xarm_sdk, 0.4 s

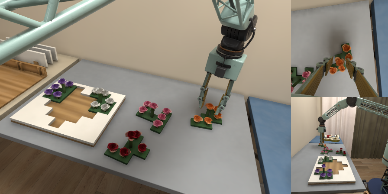R 479 -928 76, 0 0 -100, -83 -56 0, 59. Base. Camera -2 -369 589, 72 -36 -59, -40 -91 8
arm.set_servo_cartesian([478.9, -928.5, 76.4, 179.9, 0.0, -55.9])
arm.set_gripper_position(283)
base.move(0.0, 0.0, 0.0)

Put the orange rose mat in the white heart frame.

arm.set_servo_cartesian([478.8, -928.4, 76.8, 179.9, 0.0, -55.6])
arm.set_gripper_position(171)
